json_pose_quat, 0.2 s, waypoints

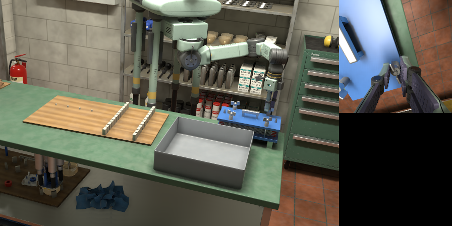R 680 189 145, 0 0 -100, -47 88 0, 17. Base. Camera 1988 -1041 870, -80 43 -42, 45 89 7
{"arm": {"position": [0.680, 0.189, 0.145], "rotation": [0.002, -0.243, 0.970, 0.001], "gripper": 0.017}, "base": [0.000, 0.000, 0.000]}

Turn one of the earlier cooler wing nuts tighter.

{"arm": {"position": [0.679, 0.189, 0.144], "rotation": [0.002, -0.230, 0.973, 0.001], "gripper": 0.029}}
